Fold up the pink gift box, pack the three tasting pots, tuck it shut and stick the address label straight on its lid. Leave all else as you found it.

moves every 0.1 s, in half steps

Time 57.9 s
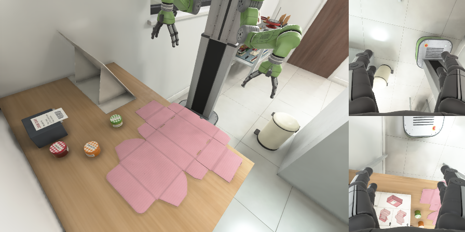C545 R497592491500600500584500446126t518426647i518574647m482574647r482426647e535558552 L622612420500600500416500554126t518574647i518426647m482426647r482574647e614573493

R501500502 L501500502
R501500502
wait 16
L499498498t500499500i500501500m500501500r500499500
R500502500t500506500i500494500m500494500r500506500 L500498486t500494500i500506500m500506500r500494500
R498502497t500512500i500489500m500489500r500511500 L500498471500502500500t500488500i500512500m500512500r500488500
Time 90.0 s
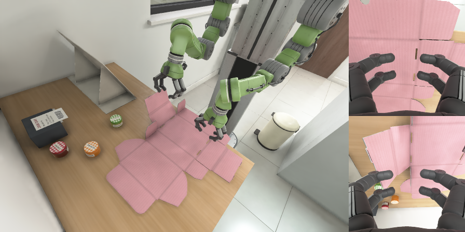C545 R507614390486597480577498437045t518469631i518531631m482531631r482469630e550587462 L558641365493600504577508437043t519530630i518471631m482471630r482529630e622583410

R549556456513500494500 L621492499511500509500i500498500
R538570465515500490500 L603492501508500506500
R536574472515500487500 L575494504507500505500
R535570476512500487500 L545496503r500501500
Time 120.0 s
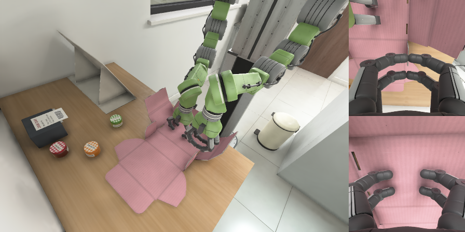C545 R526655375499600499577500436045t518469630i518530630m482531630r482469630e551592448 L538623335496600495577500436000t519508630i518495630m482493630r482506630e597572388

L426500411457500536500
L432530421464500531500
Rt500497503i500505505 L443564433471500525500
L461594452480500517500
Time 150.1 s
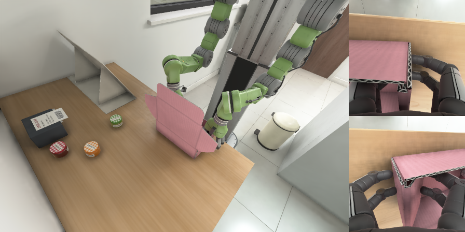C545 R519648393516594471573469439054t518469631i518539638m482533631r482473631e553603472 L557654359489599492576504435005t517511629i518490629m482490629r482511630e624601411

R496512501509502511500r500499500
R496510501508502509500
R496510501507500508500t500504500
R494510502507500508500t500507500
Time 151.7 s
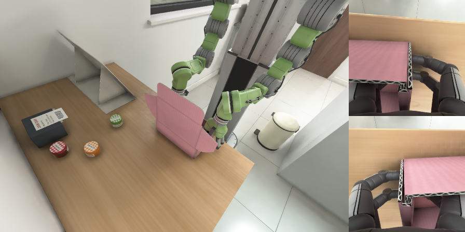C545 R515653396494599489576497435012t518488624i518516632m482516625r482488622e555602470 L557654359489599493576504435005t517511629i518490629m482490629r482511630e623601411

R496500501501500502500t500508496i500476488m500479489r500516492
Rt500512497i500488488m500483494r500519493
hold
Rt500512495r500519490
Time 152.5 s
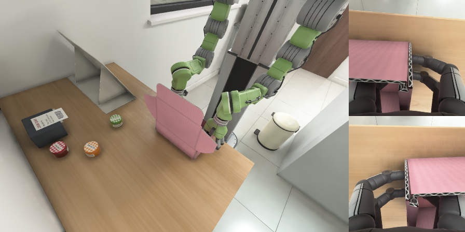C545 R514653395494599489576497435005t519492626i518513629m482513626r482491625e555603470 L557654358489599492576503435004t517511629i518490629m482490629r482511630e623601411

Ri500488491 L502502506
L501498502500500500500
L501498502
hold
Ri500488493r500520484
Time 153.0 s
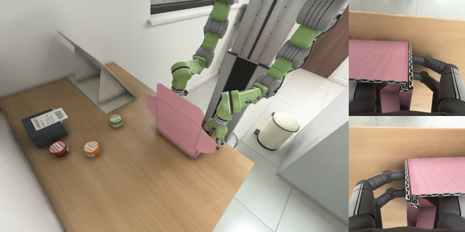C545 R515653396494599488576497435005t519492626i518513629m482513626r482492625e555603470 L557654358489599492576503435004t517511630i518490629m482490630r482511630e623601411

L501498502
hold
Rt500510491i500489493r500520483
Ri500489494
hold
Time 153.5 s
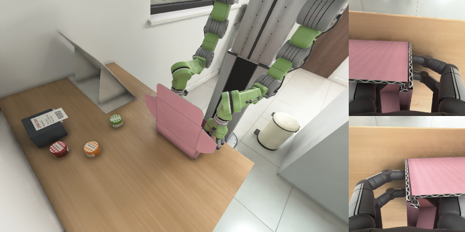C545 R515653396494599488576497435005t519492626i518513629m482514626r482492625e555603470 L557653358489599492576503435004t517511630i518490629m482490630r482511630e623601411

Rt499508494i500495498m500485491r500516487 Lt501490494i500515491m500516490r500484490
Rt499505497i500502501m500490495r500511491 Lt500499500i500501500m500501500r500499500
Rt499501498i500505501m500495498r500507494 Lt500501500i500499500m500499500r500501500
Rt500499499i500506500m500497499r500505495 Lt500502500i500498500m500498500
Rt500497502i500502497m500500502r500501499 Lt500502499i500498499m500498499r500502499
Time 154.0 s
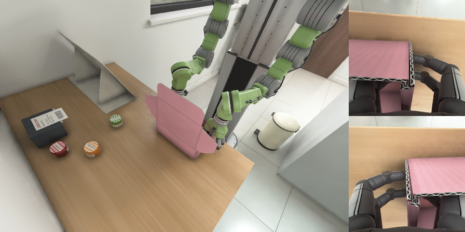C545 R515653396494599489576497435008t518492625i518516630m482514627r482492625e555602470 L557653358489599492576503435007t518512630i518489630m482489630r482512631e623601411

Rt500496502i500502497m500502501r500499500 L501500502t500503500i500498500m500498500r500502500
Rt500496503i500502499m500501501r500497503 Lt500506500i500495500m500494500r500506499
Rt500503501i500498500m500496499r500502502 Lt500504501i500495501r500505500
Rt500504501m500495500r500502502
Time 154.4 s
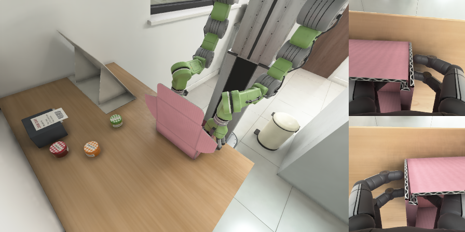C545 R515653396494599489576497435014t518489628i518519628m482515628r482490627e555602470 L557654358489599492576503435017t518518630i518485630m482484630r482517630e623601411

Ri500498500m500497500 Li500497501m500498501
Ri500499501m500497500 Lt501500500
Rr500502500
L501502502
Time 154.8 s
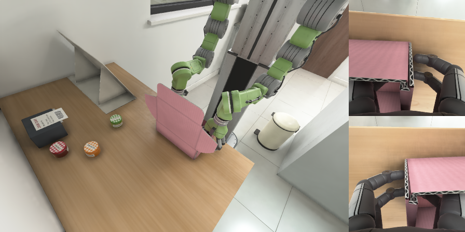C545 R515653396494599489576497435009t518491629i518517629m482514629r482491628e555602470 L557654358489599492576503435020t518518631i518482631m482482631r482518630e623601411

L504512505502500499500
R503500503497500497500 L505512509t500501500i500498500m500499500r500501500
R503500503492500491500 L500488513500500497500
R503500503488498486500 L498462513497500497500t500503500i500495502m500497499r500503500
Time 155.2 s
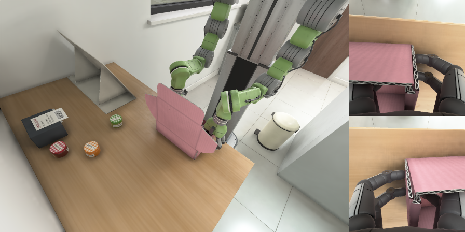C545 R515653396497599486576493435009t518491629i518517629m482514629r482492628e555603471 L557654359490599493576503435021t519519630i518482630m482481631r482519630e623601412

R500500503487498485500 L497438505495502497500m500498499
R500500503488500486500t500501500 L500430503t500503500i500497500m500497500r500503500
R500500503492500491500m500496498 L498422501499500498500
R501500502 L490424501500498500500t500494500i500504500m500504500r500496500
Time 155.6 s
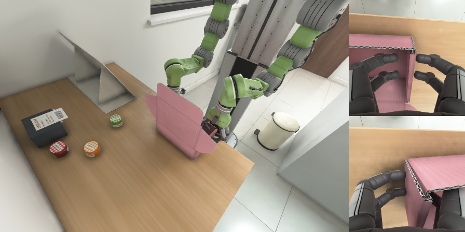C545 R515653396507597478575481437009t518492629i518517629m482514630r482492628e554603472 L556637360491599490576500435028t519522630i518478630m482479630r482522630e621598411

L459436504504498507500m500505500
L424446507506498513500i500505500r500495500
L401452516509498516500t500498498i500505500m500505500r500495500
Rm500499500 L389460527513496518500t500494496i500505500m500505500r500495500
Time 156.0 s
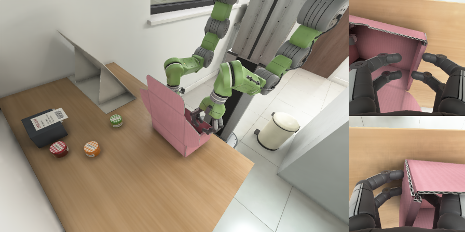C545 R514652397506597478575481436012t518488631i518516629m482511628r482482631e554603472 L541625360483598493576508436039t519540636i518484630m482485630r482516630e612592406

L382478543514496520500t500499497i500505500m500505500r500495500
L381494557517496520500t500489497i500505500m500505500r500495500
R513506491 L380510571520494520500i500505500m500505500r500495500
L379522583524494522500t501466497i500505500m500505500r500495500
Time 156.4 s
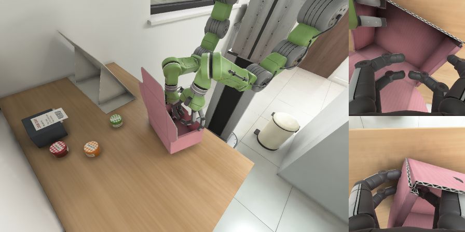C545 R513652397508598480571480433014t519484633i518514628m482511628r482472634e553603472 L520621366476597498576517437083t515589634i518490630m482491630r482510630e599587402

L382536590525492523500t503473508i500505500m500505500r500495500
L394544588525492523500t504476516i500505500m500505500r500495500
R498500501500500500500 L501500502500500500500t504471521i500501499m500501499r500499499
R488500508501502504500 L527492464t505474514i500495502m500496502r500504502
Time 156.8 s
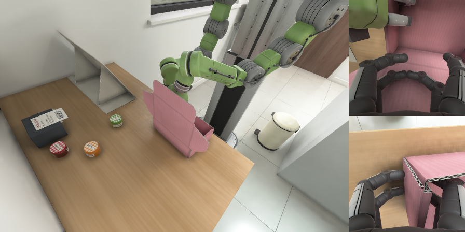C545 R512652398511597480568478430011t518489630i518516629m482514630r482490629e552603471 L510622369477597498574516435066t517576645i518494630m482493631r482507631e591583403

R495494507 Lt502478504i500481509m500482508r500517508
Rr500503499 Lt502469498i500470512m500470511r500530511
Li500471509m500471509r500529509
Ri500501500m500498499r500502499
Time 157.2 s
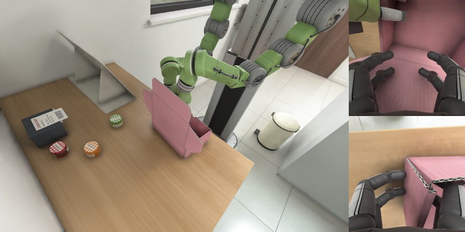C545 R512652398509597480570479431009t518492629i518517629m482514630r482490629e553603472 L510622370475597499575519437064t519545645i518464642m482464642r482536642e592584403

Lt500495498
hold
Ri500499500
Rr500503499 Lt500496495i500504495m500503495r500497495
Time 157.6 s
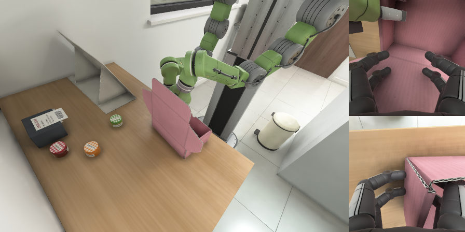C545 R512652398509597480570479432009t518492629i518517629m482514630r482490629e553603472 L510622370474597499575520437065t519541643i518459642m482460643r482541643e592584402

L501498504501500502500t500495493i500505493m500504493r500495493
L498500507503502503500i500504493m500504493r500496493
Ri500499499m500497498 L497500508t500498495i500504493m500504493r500496493
L495500507501502502500i500504494m500505494r500496494
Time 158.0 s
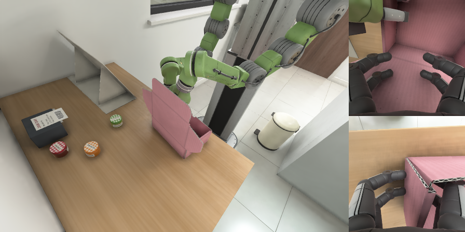C545 R512652398509597480570479432009t518492629i518517629m482514630r482490629e553603472 L509622371473596501574521437054t519536636i518466634m482465635r482535635e592584402

L493502511503502503500t500499498i500505496m500505496r500495496
L490502513505502503500t500498497i500505498m500505498r500495498
L489502515505504503500t500497497i500505500m500504500r500496500
L487502516504504505500t500496497i500505500m500505500r500495500
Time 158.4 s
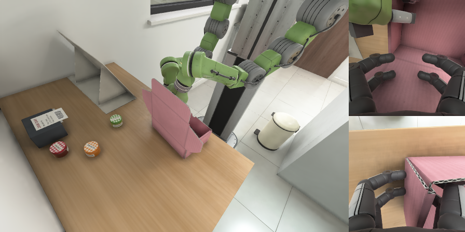C545 R512652398509597480570479432009t518492629i518517629m482514630r482490629e553603472 L506623374471596505572525436045t519533632i518472631m482472631r482528631e591584403

L486504520505504506500t500496499i500505500m500505500r500495500
L483504523505506506500t500496500i500505500m500505500r500495500
L483506523507506505500t500497500i500505500m500505500r500495500
L483506523507504505500t500494500i500505500m500505500r500495500
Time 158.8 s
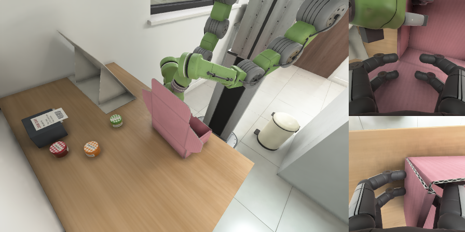C545 R512652398509597480570479432009t518492629i518517629m482514630r482490629e553603472 L502624378468594510569530434034t519528631i518478630m482478631r482522631e590584403

L483508523505504506500i500505500m500505500r500495500
L484510521504504505500t500495500i500505500m500505500r500495500
L486512517504502505500t500496500i500505500m500505500r500495500
L489512515503502503500t500495500i500505500m500505500r500495500
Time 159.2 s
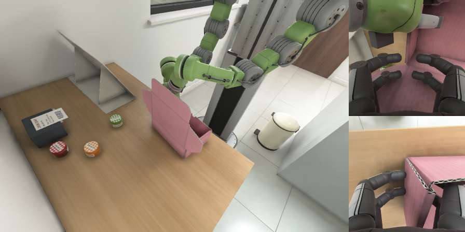C545 R512652398509597480570479432009t518492629i518517629m482514630r482490629e553603472 L498627382466593513567534434022t519522631i518484630m482484631r482517631e589584404

L492512512t500495500i500505500m500505500r500495500
L495510510t500495500i500505500m500505500r500495500
L497508508501500502500t500495500i500505500m500505500r500495500
L498508507t500495500i500505500m500505500r500495500
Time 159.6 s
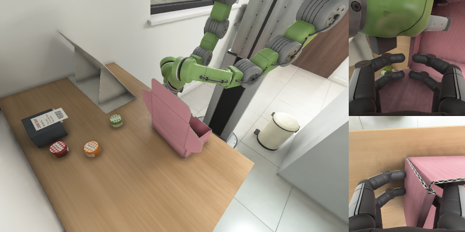C545 R512652398509597480570479432009t518492629i518517629m482514630r482490629e553603472 L496629384465593514566535434010t519515631i518490631m482489631r482511631e589584404

L500506506t500495500i500505500m500505500r500495500
L501504504t500495500i500505500m500505500r500495500
Lt500495500i500504500m500504500r500495500
Lt500495500
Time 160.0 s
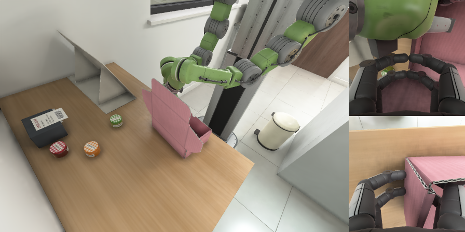C545 R512652398509597480570479432009t518492629i518517629m482514630r482490629e553603472 L496630385465593514566535434000t519510631i518495631m482493631r482507631e588584405

Lt500495499r500497499
Lt500499499i500503499m500504498r500496498
Lt500498498i500505498m500506497r500494497
hold
L504496502i500504498r500495497
L508496501
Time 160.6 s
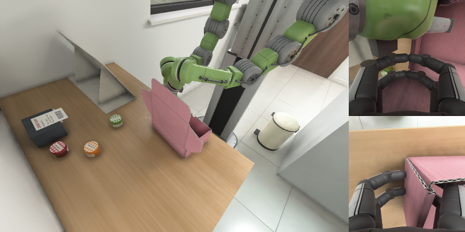C545 R512652398509597480570479432009t518492629i518517629m482514630r482490629e553603472 L496630385465593514566535434000t519508631i518496631m482494632r482506632e589584405

L508496501m500505497
Lr500496497
Li500503498m500504497
hold
Lt500498498
L498506501499500498500r500497498
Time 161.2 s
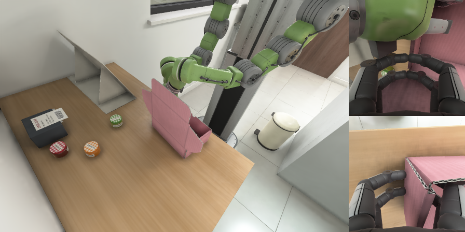C545 R512652398509597480570479432009t518492629i518517629m482514630r482490629e553603472 L496630385465593514566535434000t519508631i518496631m482494631r482506631e589584405

L496518501497502497500
L497524503m500503498
L503524500t500498499i500502498
L506522500t500499499
